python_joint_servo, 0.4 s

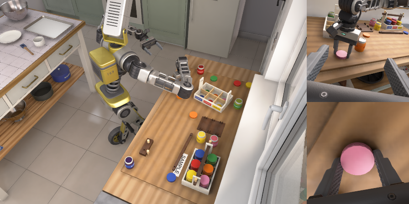R joints 65 57 -78 115 -107 87 -23, 385 -229 26, 0 0 -100, 99 -17 0, 50. L joints 73 60 -91 128 -26 19 -83, 336 7 203, 3 -98 -17, -100 -4 0, 90. Torso joints 416. Base. Camera -510 -1259 1328, 36 57 -74, 82 -57 -4
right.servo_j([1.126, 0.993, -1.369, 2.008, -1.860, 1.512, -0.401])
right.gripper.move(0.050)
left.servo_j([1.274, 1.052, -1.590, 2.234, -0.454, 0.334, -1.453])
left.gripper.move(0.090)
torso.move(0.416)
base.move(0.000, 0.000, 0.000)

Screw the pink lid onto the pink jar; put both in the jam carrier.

right.servo_j([1.165, 1.011, -1.338, 2.037, -1.810, 1.562, -0.389])
right.gripper.move(0.040)
